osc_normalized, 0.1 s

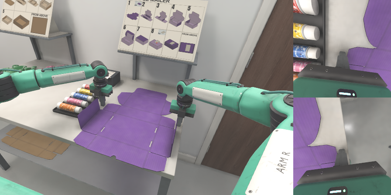R 689 -227 12, 0 -1 -100, -2 -100 1, 0. L 697 203 12, 0 0 -100, -2 -100 0, 0. Base. Camera 108 -194 521, 81 20 -55, 28 -96 7

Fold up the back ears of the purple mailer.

[0.000, 0.019, 0.004, 0.000, 0.000, 0.000, 1.00, 0.001, -0.016, 0.003, 0.000, 0.000, 0.000, 1.00, 0.000, 0.000, 0.000]
